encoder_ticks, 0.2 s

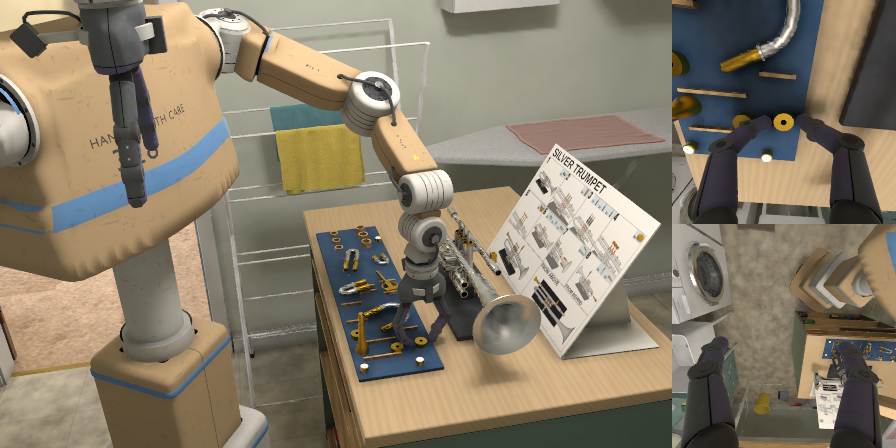R joints 163 27 -124 106 -84 61 28, 297 -260 569, 0 0 -100, -57 82 0, 126, tips 0 -74 146, 0 74 147. L joints 67 21 -111 59 -54 -4 -7, 407 265 24, -1 0 -100, 75 67 -1, 29, tips 0 23 146, 0 -22 146. Torso joints 718. Base. Camera 728 -716 784, -40 80 -44, 91 42 -6
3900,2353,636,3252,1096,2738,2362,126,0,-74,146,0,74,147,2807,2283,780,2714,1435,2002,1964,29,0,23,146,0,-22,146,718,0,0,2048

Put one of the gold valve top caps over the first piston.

3899,2352,636,3251,1097,2738,2362,126,0,-74,146,0,74,147,2802,2280,779,2705,1440,2004,1960,23,0,20,146,0,-19,146,718,0,0,2048
